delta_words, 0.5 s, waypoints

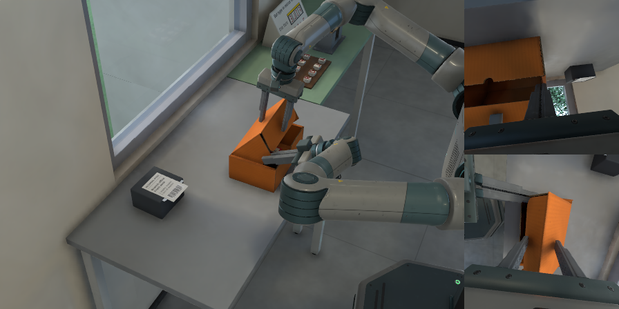R 130 1059 1360, -9 99 4, -88 -10 47, 65. L 110 1115 1252, -79 46 40, -44 1 -90, 2. Base. Camera 1236, 0 66 75, 100 0 0

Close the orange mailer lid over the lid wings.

R left 1 down 3 away 1 tipaway 0 close 1 L right 1 up 1 cw 1 open 25 B500500500
